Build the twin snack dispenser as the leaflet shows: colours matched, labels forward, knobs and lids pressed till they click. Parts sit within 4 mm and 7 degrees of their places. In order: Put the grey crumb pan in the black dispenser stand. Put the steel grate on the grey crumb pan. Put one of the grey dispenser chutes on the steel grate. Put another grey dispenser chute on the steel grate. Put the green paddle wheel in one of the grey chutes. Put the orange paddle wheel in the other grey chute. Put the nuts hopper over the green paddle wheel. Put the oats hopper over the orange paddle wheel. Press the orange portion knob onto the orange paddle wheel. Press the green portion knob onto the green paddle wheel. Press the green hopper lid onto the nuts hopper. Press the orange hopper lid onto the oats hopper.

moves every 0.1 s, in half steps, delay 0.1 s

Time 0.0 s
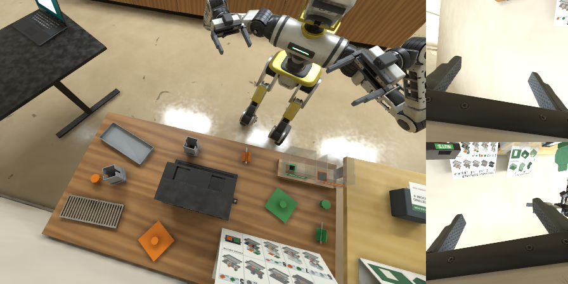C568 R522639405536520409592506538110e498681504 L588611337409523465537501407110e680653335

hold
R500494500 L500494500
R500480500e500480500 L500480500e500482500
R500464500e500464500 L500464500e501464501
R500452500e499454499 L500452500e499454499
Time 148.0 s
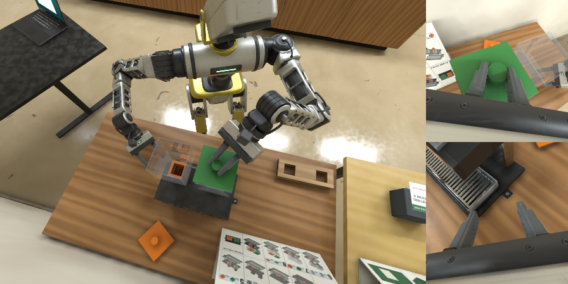C568 R434708313544571445423500437063e395677414 L500632285439562451438500578029e585644333

L503500497501498501500
L501504499
L500512500500500500500
L501520501
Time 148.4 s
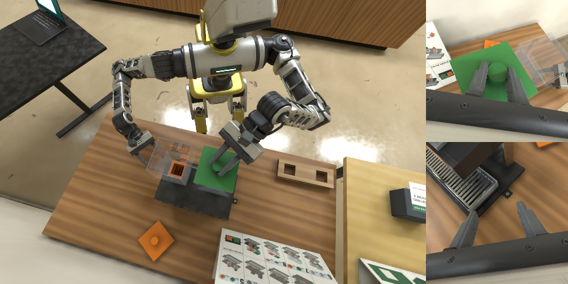C568 R434708314544571445423500437063e395677414 L501632284439562451437499578029e585645334

L501524501
L500522500
L500520500
L500520500
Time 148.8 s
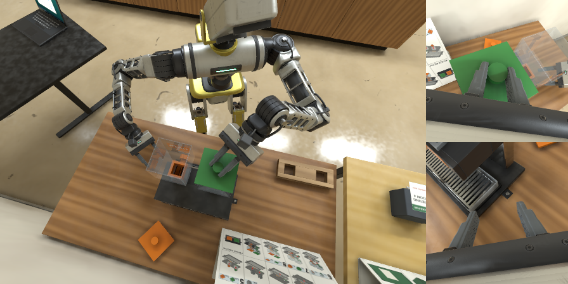C568 R434708314544571445423500437063e395677414 L501636284438561451437500578029e586648334

L500526500
L500532500
L501532499
L500530497
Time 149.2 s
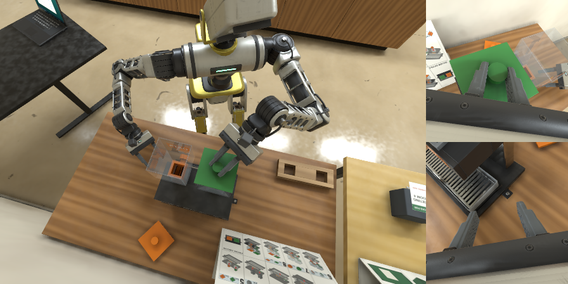C568 R434708314544571445423500437063e395677414 L501636285437559449437500578029e587649335

L500524497
L500518497
L501510499
L501504499
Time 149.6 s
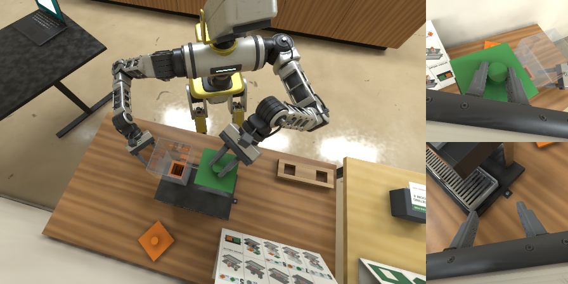C568 R434709314544571445423500437063e395677414 L501636284437559450437500578029e587649334

L501502499
hold
hold
L500502500501500499523
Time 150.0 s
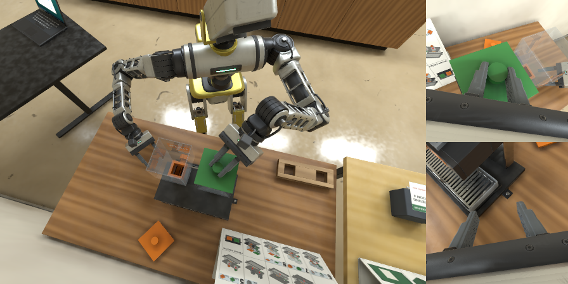C568 R434708314545571445423500437063e395677414 L501636284438561451437500578029e586648334

hold
hold
hold
L506494506
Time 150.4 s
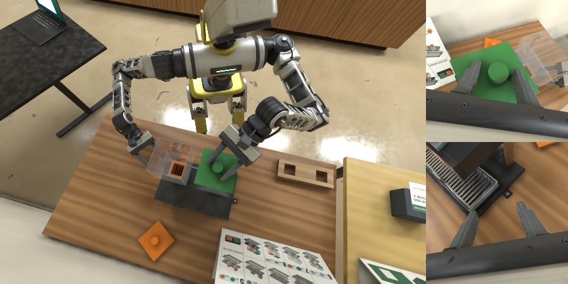C568 R434708314544571445423500437063e395677414 L501637284439562451437500578052e586648334

L517482514
L530470524
L540460531
L541458532
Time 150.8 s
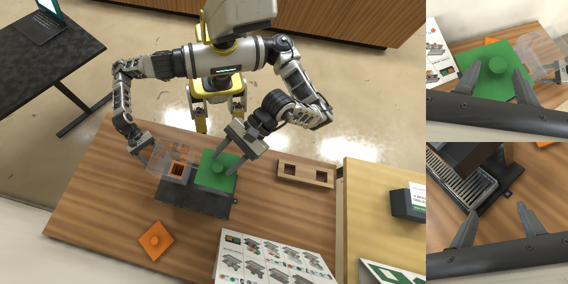C568 R434708313545571445423500437063e395677414 L504633287439562451437500578052e588647335

L537462531
L526472523
L513486510
hold
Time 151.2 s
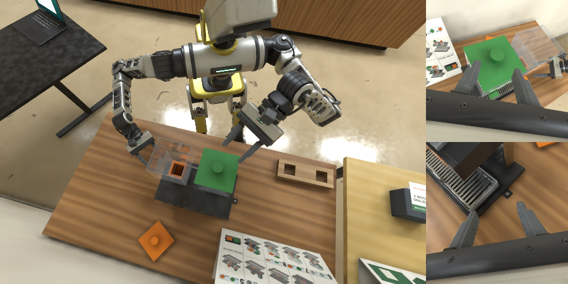C568 R434708314545571445423500437063e395677414 L512625294438562451437500578052e593643337

hold
L500500500
R499504484500502500500
R494510458500504500500
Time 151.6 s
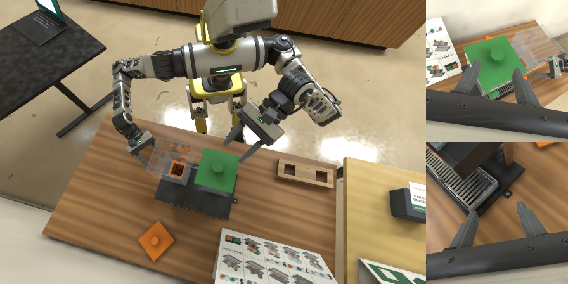C568 R434708313544571445422500437063e395677414 L512625294438562451437499578052e594643337

R491518429499506499500
R488520407499508499500
R487520397499510499500
R483516393499512499500
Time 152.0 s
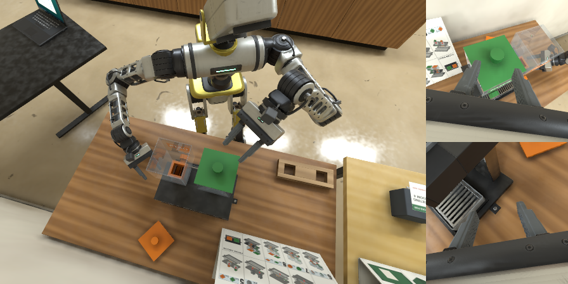C568 R433712300543570443420500440063e391677401 L512625294439562451437500578052e594643337

R481512394499512499497
R480510393499512499500
R481510391500512500500
R484508391500510500500
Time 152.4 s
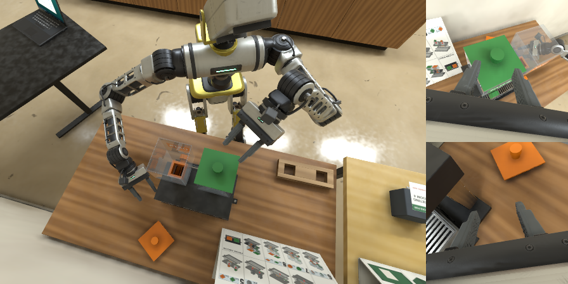C568 R428715274538569439415501447060e389676380 L512625294439562451437500578052e594643337

R497506393501510501500
R510508394500510503500
R522506404500508503500
R532506422501508501500
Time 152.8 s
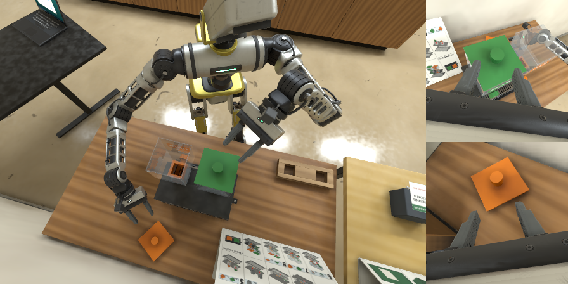C568 R427716254534570437412500453060e398682360 L512625294439562451437500578052e594643337

R530502448
R516502476
hold
R503500500
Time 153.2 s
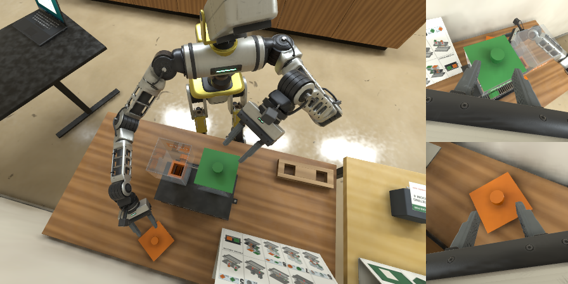C568 R432717242531571437410500456060e406684349 L512625293439562451437500578052e594643337

R503500500
hold
R501504499
R507516487
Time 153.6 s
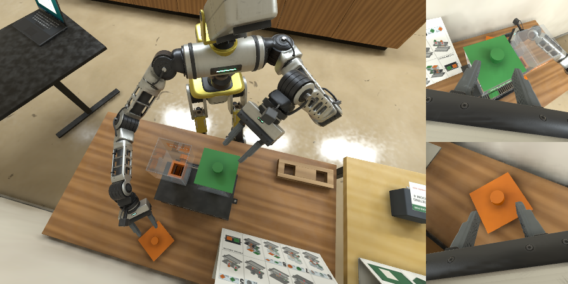C568 R432717242531571436410500456060e407684349 L512625294439562451437499578052e594643337

R513530473
R515538465497502500500
R515538465497502500500
R515536467
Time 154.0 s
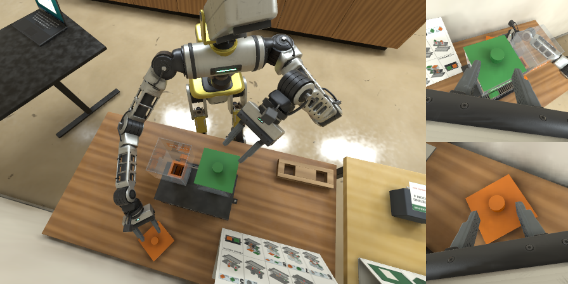C568 R435724237531570436410500457060e412685345 L512625294439562451437499578052e594643337

R514532472
R511524477
R507518484
R503510492
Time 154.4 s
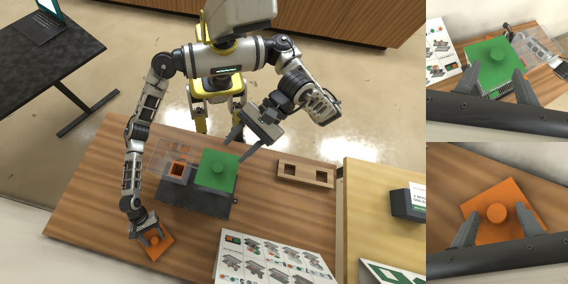C568 R438730231531570436410500457060e419686339 L512625294439562451437500578052e594643337

hold
hold
R500498500500500500460
R500500500500500500460
R500500500500500500460
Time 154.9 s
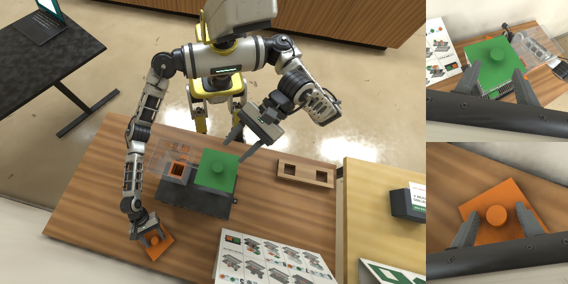C568 R438731230531570436410499457060e421686338 L512625294439562451437500578052e594643337

R500500500500500500488
hold
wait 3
R499470501
R500438503
